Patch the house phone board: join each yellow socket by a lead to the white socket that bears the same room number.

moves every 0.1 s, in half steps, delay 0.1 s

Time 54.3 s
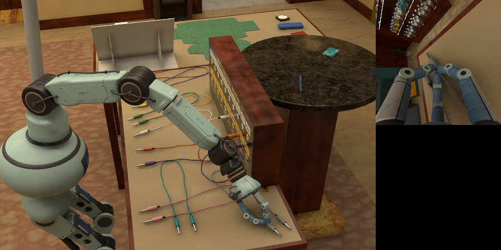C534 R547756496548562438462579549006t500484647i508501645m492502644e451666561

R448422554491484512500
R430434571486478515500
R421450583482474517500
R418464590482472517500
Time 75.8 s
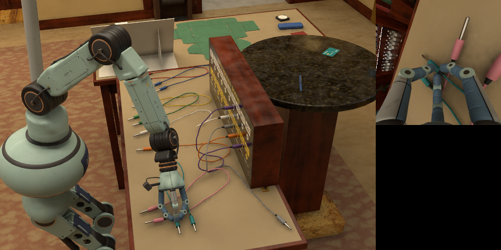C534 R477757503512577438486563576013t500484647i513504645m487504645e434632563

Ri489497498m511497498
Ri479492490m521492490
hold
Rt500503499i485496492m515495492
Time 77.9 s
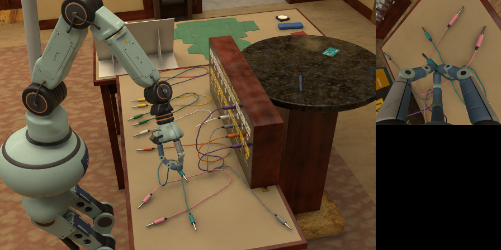C534 R479731538520587454444549567007t500483647i509501645m492501645e414610581

R504486623493458516500
R504490623487458514500
R504490623482456513500
R505492620480456509500
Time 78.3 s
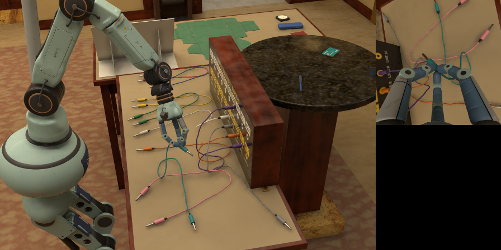C534 R480728564525585454421545542007t500483647i509501645m492501645e409607591

R505494620478454506500
R507496619473454502500
R510498617470454497500
R513502613471452494500
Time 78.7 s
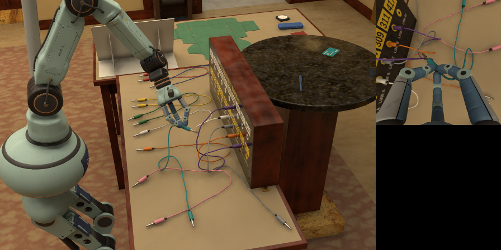C534 R482726590538577449412547504007t500483647i509501645m492501645e409608601

R518508610471450489500
R529514606471450487500
R542520596473452486500
R556528576477456484500
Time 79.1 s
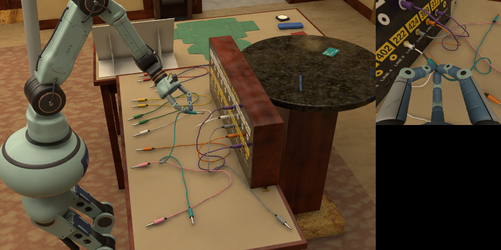C534 R488727614562562452422549462007t500483647i509501645m492501645e413613614

R568534553483464487500
R565534527490478492500
R552528506495490496500
R532516495498496497500
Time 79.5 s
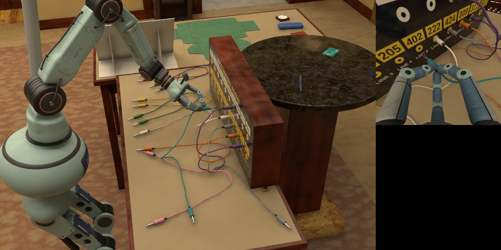C534 R502734624577551461437549440007t500483647i509501645m492501645e422623623

R516508495
hold
R503502498
hold
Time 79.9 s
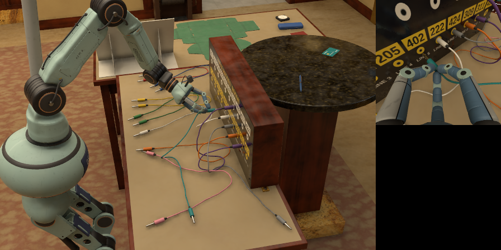C534 R505736624578550461438550439007t500483647i509501645m492501645e425627623

hold
hold
R502498499502500499500
R504498500502502496500
R507498500
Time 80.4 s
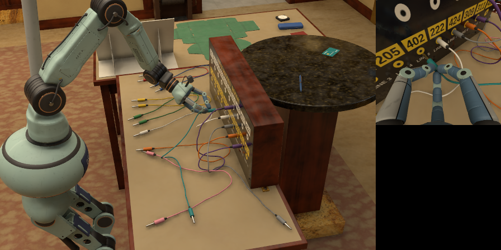C534 R506735623578550462438550440007t500483647i509501645m492501645e425627623

R508500502
R515500503
R521500504
R524498505
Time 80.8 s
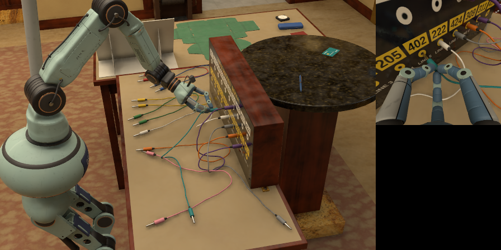C534 R508735624578549461438551441007t500483647i509501645m492501645e426627623

R525498506
R525498506
R528496509
R530500508
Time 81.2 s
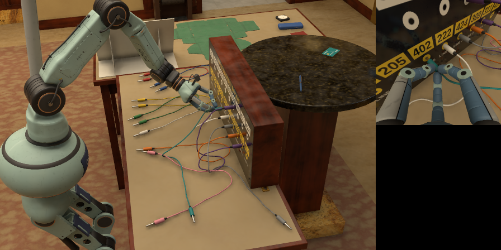C534 R513735625578549461438551441007t500484647i509502645m492503645e427629623

R532498507m513494492
R533500504
R532502502
Ri486494492m514493493
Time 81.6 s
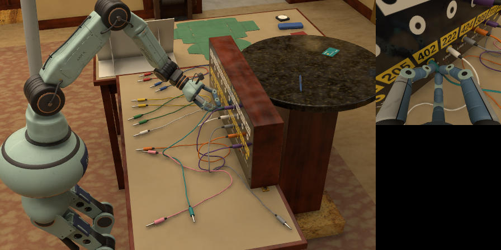C534 R516735626577550461437551441008t500484647i508505645m492506645e429630623

Ri486493492
hold
hold
R503502498i506503502m494502502
R494502497i507504502m493503502
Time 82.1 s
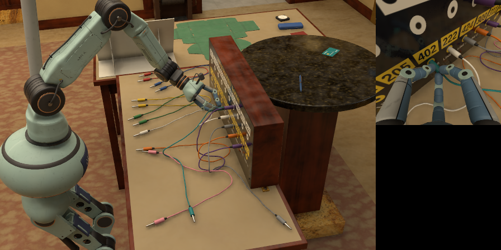C534 R516735626578550461438551441008t500484647i508505645m492506645e429631623

R491502496500500500500i508505502m492503502
R490500499i504503501m496502501
R484492505500502500500i500500499m500500499
R475484508501508502500i498499499m502500499
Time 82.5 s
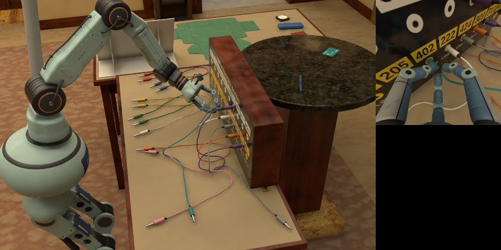C534 R515735625578550461438551441019t500484647i516509647m484508647e428630623

R459478510506526506500
R451472508512546509500i499499500m501500500
R452474500517562509500
R456482491519572509500
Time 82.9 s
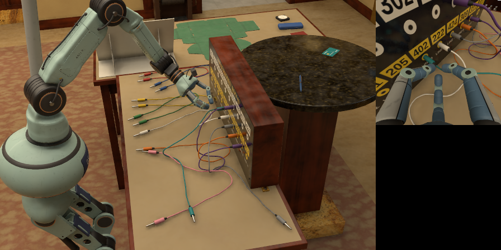C534 R507730627568554450427551455016t500484647i514508646m486508646e424626625

R461488485522576510500
R467490482524578509500
R473492478524578505500
R476494475523580500500
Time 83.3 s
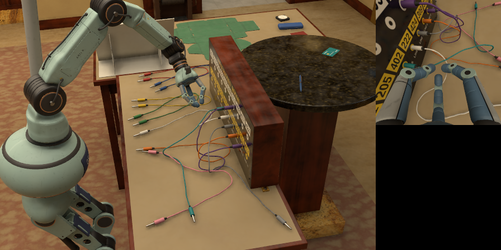C534 R497727624532566432413549508016t500484647i514508646m486508646e425628626

R476496470524578498500
R477496469524578493500
R478498466522578490500
R479500464519578489500
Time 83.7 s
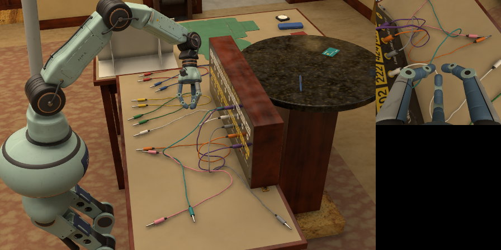C534 R491727618495578438435545562016t500484647i514508646m486508646e430630621

R481500463515576486500
R481502463514576485500
R480504461510576482500
R480504461506576483500
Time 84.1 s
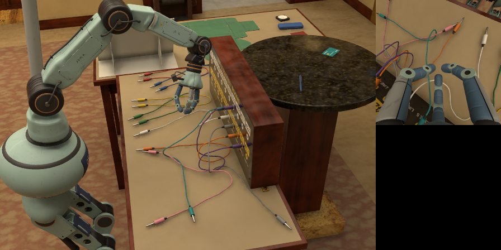C534 R486727611473587458486539591016t500484647i514508646m486508646e432628611

R480506458500576484500
R482508457495576484500
R481510456490576487500
R481512456488576491500
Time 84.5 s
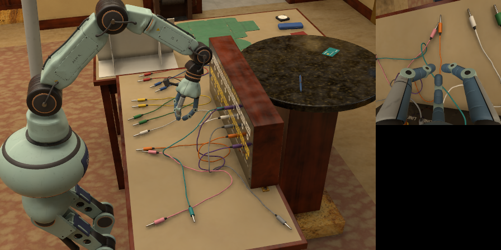C534 R481729603466591477542537583016t500484647i514508646m486508646e431624602

R482516453486576496500
R483518452485574502500
R485520451484574509500
R485524451487572514500
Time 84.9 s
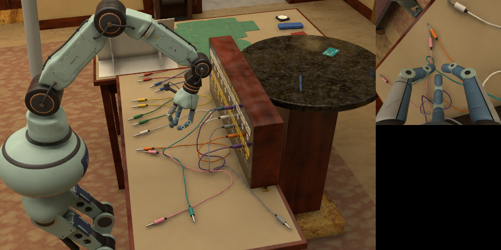C534 R477732593459590489580542542016t500484647i514508646m486508646e432624595

R483532452491570519500
R482538450493570523500
R480548454496564525500
R480556461501552525500
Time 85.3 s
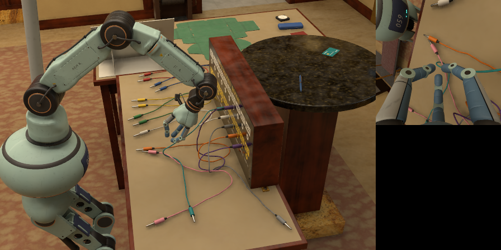C534 R473738583445583508583555492016t500484647i514508646m486508646e439632585

R479556475504536519500
R484546488503520510500
R488530500502508503500
R494516501
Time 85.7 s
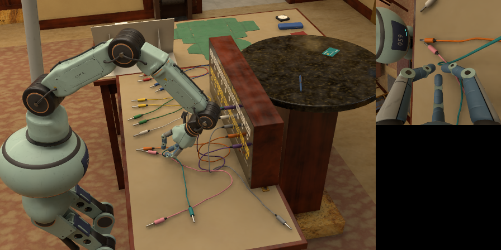C534 R469749578439575526569566471016t500484647i514508646m486508646e445642576

R498506501
hold
hold
R500500500
hold
